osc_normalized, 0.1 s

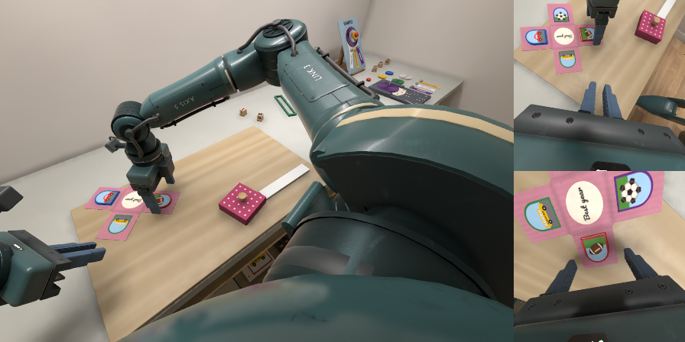R 484 -219 43, 1 1 -100, 53 -85 0, 87. L 410 -41 113, 10 -61 -79, -98 -18 1, 14. Base. Head -54 45. Camera 77 -66 483, 42 -57 -70, -80 -59 0

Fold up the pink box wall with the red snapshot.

[-0.026, -0.008, 0.003, 0.000, 0.000, 0.000, -0.58, 0.000, 0.000, 0.000, 0.000, 0.000, 0.000, 0.74, 0.000, 0.000, 0.000, 0.000, 0.000]
